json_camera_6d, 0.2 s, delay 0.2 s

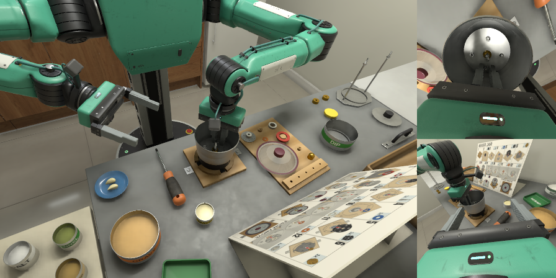R -147 -39 523, 92 38 8, -23 71 -67, 110. L 29 1 663, -5 67 74, -90 -35 25, 15. Base. Camera 550, 6 -67 -74
{"right": {"position": [-0.147, -0.039, 0.523], "rotation": [0.307, -0.598, -0.741, -0.232, 0.708, -0.667], "gripper": 0.110}, "left": {"position": [0.029, 0.001, 0.663], "rotation": [-0.425, 0.657, -0.623, -0.904, -0.347, 0.251], "gripper": 0.015}, "base": [0.000, 0.000, 0.000]}

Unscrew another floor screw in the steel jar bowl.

{"right": {"position": [-0.147, -0.039, 0.523], "rotation": [0.307, -0.598, -0.740, -0.232, 0.707, -0.668], "gripper": 0.110}, "left": {"position": [0.029, 0.001, 0.663], "rotation": [-0.425, 0.658, -0.622, -0.904, -0.347, 0.250], "gripper": 0.000}, "base": [0.000, 0.000, 0.000]}
